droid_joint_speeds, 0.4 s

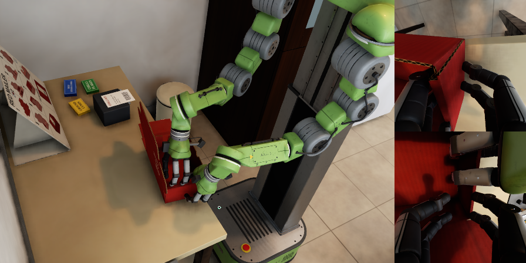R joints -24 4 41 63 46 -110 -22, 547 59 89, 19 29 -94, 8 95 31, 32, tips 18 -23 146, 18 25 147, -18 23 146, -18 -22 146. L joints -4 -23 56 65 49 -102 -63, 497 97 27, 21 -31 -92, 18 94 -28, 3, tips 18 8 145, 18 -11 145, -18 -12 145, -18 7 144. Torso joints 780. Base. Camera 937 717 1062, -40 -59 -70, -87 47 11

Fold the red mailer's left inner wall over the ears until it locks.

[0.02, 0.01, -0.07, -0.02, -0.04, 0.10, -0.08, 0.84, 0.000, 0.000, 0.000, 0.000, -0.005, -0.002, 0.000, 0.000, 0.000, 0.000, 0.000, 0.000, 0.00, 0.03, -0.03, -0.03, -0.01, 0.03, -0.03, 1.00, 0.000, 0.003, 0.001, 0.000, 0.000, 0.000, 0.000, 0.001, -0.003, 0.000, 0.000, 0.000, -0.001, 0.000, 0.000, 0.000]
